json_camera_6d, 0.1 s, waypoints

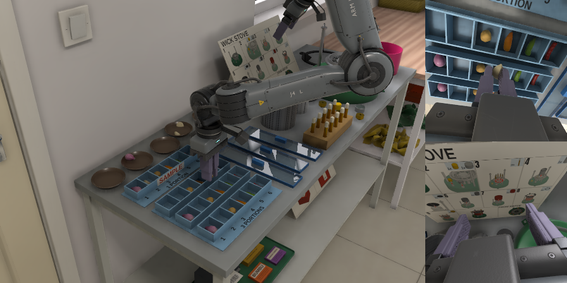R 254 -396 1529, -34 55 76, 53 -55 64, 94. L -8 82 1116, 1 84 54, 58 -44 69, 14. Base. Camera 739, 0 -84 -53
{"right": {"position": [0.254, -0.396, 1.529], "rotation": [-0.775, -0.623, 0.109, 0.534, -0.552, 0.640], "gripper": 0.094}, "left": {"position": [-0.008, 0.082, 1.116], "rotation": [-0.818, -0.307, 0.487, 0.575, -0.444, 0.687], "gripper": 0.014}, "base": [0.000, 0.000, 0.000]}

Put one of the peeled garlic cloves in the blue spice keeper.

{"right": {"position": [0.253, -0.397, 1.529], "rotation": [-0.779, -0.618, 0.108, 0.531, -0.558, 0.638], "gripper": 0.094}, "left": {"position": [0.014, 0.121, 1.055], "rotation": [-0.834, -0.295, 0.466, 0.552, -0.447, 0.704], "gripper": 0.013}, "base": [0.000, 0.000, 0.000]}
